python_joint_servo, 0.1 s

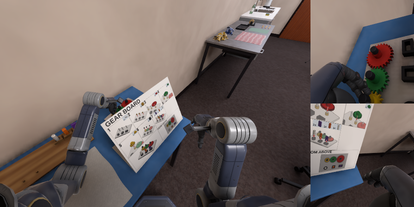R joints -9 17 6 135 -4 -115 0, 387 -182 1010, 0 0 -100, 100 0 0, 96, tips 15 -12 123, 21 106 124, 4 106 125, -13 107 122, -28 104 102. L joints 32 36 -36 85 14 -79 11, 591 260 915, -1 1 -100, -100 -8 1, 11, tips 14 -34 125, 24 -58 125, 6 -62 125, -10 -43 56, -22 -42 51. Torso joints 615. Base. Head 0 46. Camera 114 1 1477, 70 0 -72, 0 -100 0
right.servo_j([-0.162, 0.304, 0.102, 2.358, -0.070, -2.013, 0.003])
right.gripper.move(0.096)
right.move_thumb(0.015, -0.012, 0.123)
right.move_index(0.021, 0.106, 0.124)
right.move_middle(0.004, 0.106, 0.125)
right.move_ring(-0.013, 0.107, 0.122)
right.move_little(-0.028, 0.104, 0.102)
left.servo_j([0.553, 0.635, -0.622, 1.485, 0.246, -1.372, 0.199])
left.gripper.move(0.011)
left.move_thumb(0.014, -0.034, 0.125)
left.move_index(0.024, -0.058, 0.125)
left.move_middle(0.006, -0.062, 0.125)
left.move_ring(-0.010, -0.043, 0.056)
left.move_little(-0.022, -0.042, 0.051)
torso.move(0.615)
base.move(0.000, 0.000, 0.000)
head.move(0.002, 0.799)

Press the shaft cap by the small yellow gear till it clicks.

left.servo_j([0.554, 0.628, -0.623, 1.480, 0.243, -1.361, 0.196])
left.gripper.move(0.000)
left.move_thumb(0.015, -0.044, 0.122)
left.move_index(0.024, -0.055, 0.124)
left.move_middle(0.006, -0.055, 0.122)
left.move_ring(-0.011, -0.042, 0.056)
left.move_little(-0.021, -0.042, 0.051)
